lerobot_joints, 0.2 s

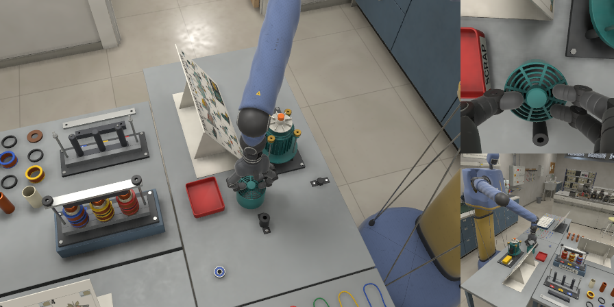R joints 90 29 -124 91 -57 0 -28, 772 -197 80, -3 -1 -100, -100 1 3, 38, tips 0 -31 159, 15 30 161, -15 30 160. Torso joints 900. Base. Camera 1033 484 1357, -15 -54 -83, -96 27 0
{"j1.pos": 89.6, "j2.pos": 29.3, "j3.pos": -123.9, "j4.pos": 90.5, "j5.pos": -57.0, "j6.pos": 0.1, "j7.pos": -28.2, "grip.pos": 25, "thumb_x.pos": 0.0, "thumb_y.pos": -30.8, "thumb_z.pos": 158.7, "index_x.pos": 15.2, "index_y.pos": 30.0, "index_z.pos": 160.6, "middle_x.pos": -15.2, "middle_y.pos": 29.6, "middle_z.pos": 160.4, "t1.pos": 900.4, "forward.pos": 0.0, "left.pos": 0.0, "turn_left.pos": 0.0}

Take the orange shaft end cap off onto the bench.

{"j1.pos": 90.7, "j2.pos": 29.8, "j3.pos": -123.5, "j4.pos": 91.7, "j5.pos": -58.0, "j6.pos": 0.5, "j7.pos": -27.8, "grip.pos": 24, "thumb_x.pos": 0.0, "thumb_y.pos": -28.8, "thumb_z.pos": 158.2, "index_x.pos": 15.2, "index_y.pos": 27.5, "index_z.pos": 160.1, "middle_x.pos": -15.2, "middle_y.pos": 27.6, "middle_z.pos": 159.9, "t1.pos": 900.5, "forward.pos": 0.0, "left.pos": 0.0, "turn_left.pos": 0.0}
